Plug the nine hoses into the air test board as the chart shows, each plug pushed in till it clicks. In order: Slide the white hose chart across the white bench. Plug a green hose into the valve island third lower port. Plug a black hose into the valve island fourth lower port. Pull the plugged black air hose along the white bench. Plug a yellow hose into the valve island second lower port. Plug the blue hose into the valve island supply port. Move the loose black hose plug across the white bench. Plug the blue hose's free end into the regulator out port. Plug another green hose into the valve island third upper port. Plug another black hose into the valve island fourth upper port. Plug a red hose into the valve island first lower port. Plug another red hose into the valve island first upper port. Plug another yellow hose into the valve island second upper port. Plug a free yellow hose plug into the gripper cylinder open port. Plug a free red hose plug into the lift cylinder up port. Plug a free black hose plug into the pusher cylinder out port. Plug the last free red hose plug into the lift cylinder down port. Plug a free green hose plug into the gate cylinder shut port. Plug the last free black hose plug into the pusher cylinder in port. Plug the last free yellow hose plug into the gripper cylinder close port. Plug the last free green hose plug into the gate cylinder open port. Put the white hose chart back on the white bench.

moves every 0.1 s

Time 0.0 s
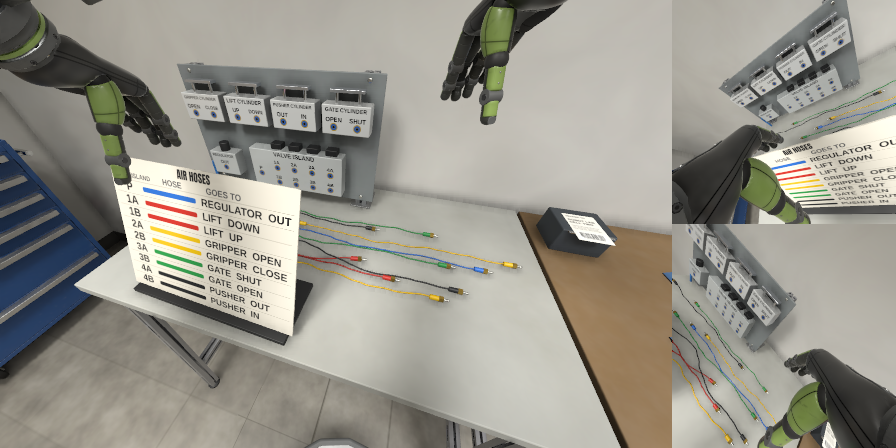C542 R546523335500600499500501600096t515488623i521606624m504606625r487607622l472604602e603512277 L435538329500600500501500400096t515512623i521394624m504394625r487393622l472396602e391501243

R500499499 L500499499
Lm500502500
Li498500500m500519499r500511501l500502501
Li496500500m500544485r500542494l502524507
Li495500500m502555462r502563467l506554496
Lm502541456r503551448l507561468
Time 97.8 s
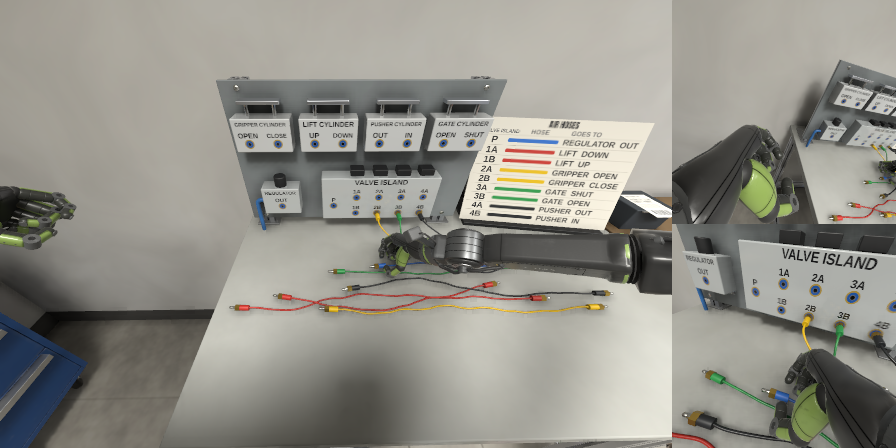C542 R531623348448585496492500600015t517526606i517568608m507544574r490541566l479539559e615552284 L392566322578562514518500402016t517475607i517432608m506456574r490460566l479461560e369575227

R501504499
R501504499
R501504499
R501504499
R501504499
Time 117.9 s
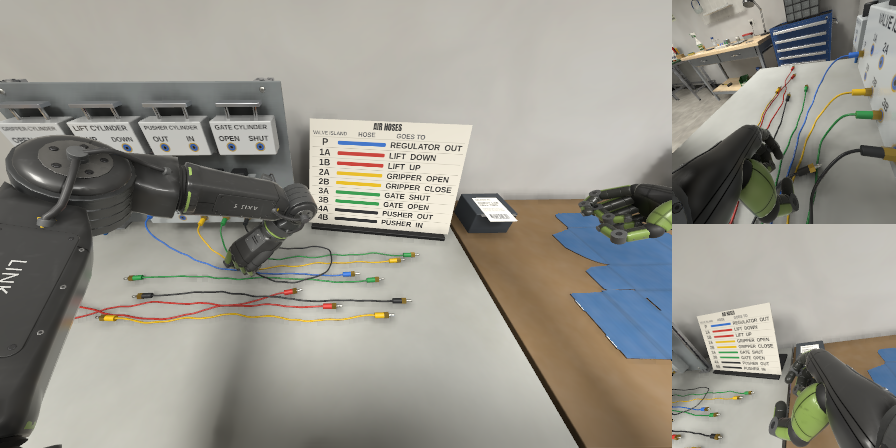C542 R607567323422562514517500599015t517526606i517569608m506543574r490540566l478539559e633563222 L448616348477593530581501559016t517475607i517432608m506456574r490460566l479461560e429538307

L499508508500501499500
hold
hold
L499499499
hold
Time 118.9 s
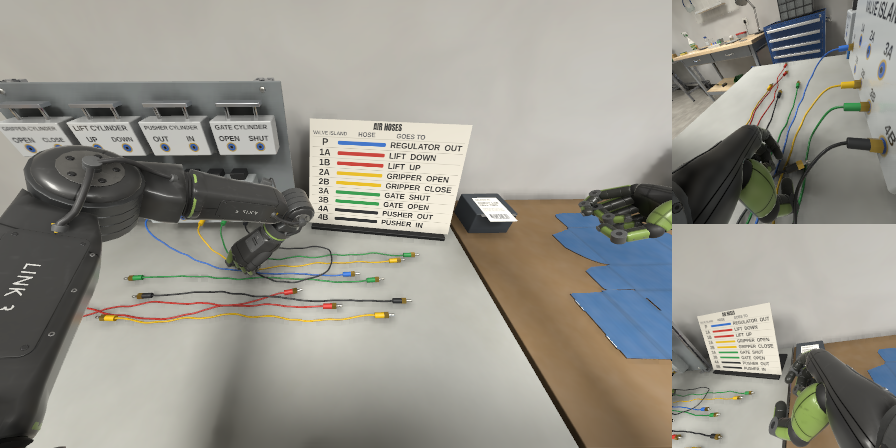C542 R607567323422562514517500599015t517526606i517569608m506543574r490540566l478539559e633563222 L447619351479593531583500556016t517475607i517432608m506456574r490460566l479461560e429540307

L495503500500502500500
L495502500
L495502501500502500500
L495503501
L496503500500501500500
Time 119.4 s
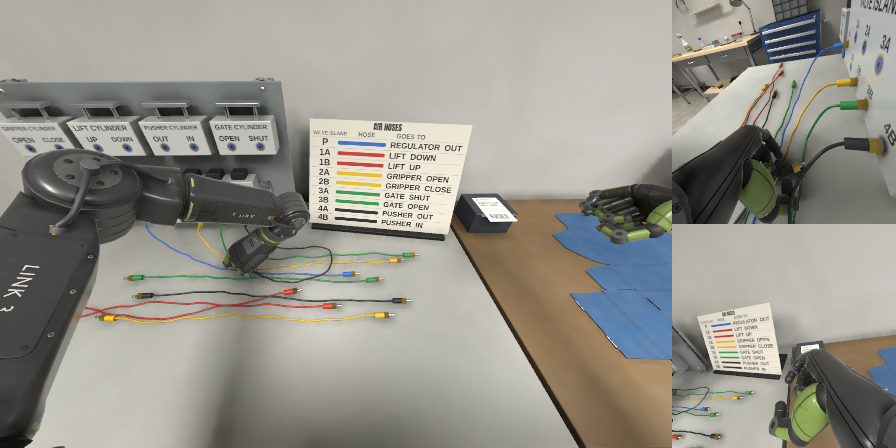C542 R607567323422562513517500599015t517526606i517569608m506543574r490540566l478539559e633563222 L445621352480593532584500554016t517475607i517432608m506456574r490460566l479461560e428541307

L497503500
L498503499
L499504499
L499504499
L500504499
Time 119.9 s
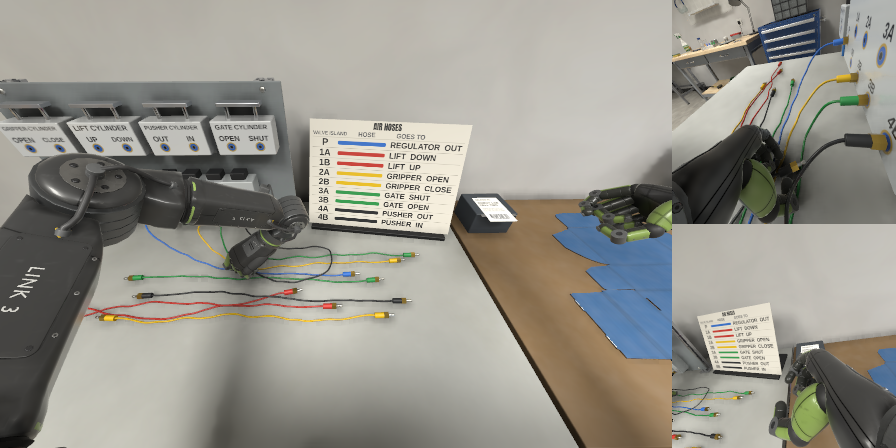C542 R607567323422562513517500599015t517526606i517569608m506543574r490540566l478539559e633563222 L444624352480593532585500553016t517475607i517432608m506456574r490460566l479461560e428542307

L500505499
L499505499
L499504500
L499504500
L499505499
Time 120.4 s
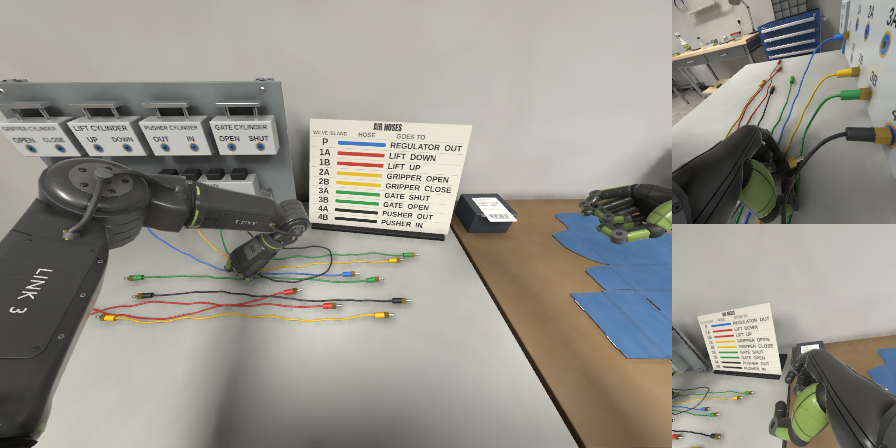C541 R607567323422561514517500599015t517526606i517569608m506543574r490540566l478539559e633564222 L444626352480593532585500553016t517475607i517432607m506456574r490460566l479461560e428544308

L499499499
Li499500502
hold
hold
hold
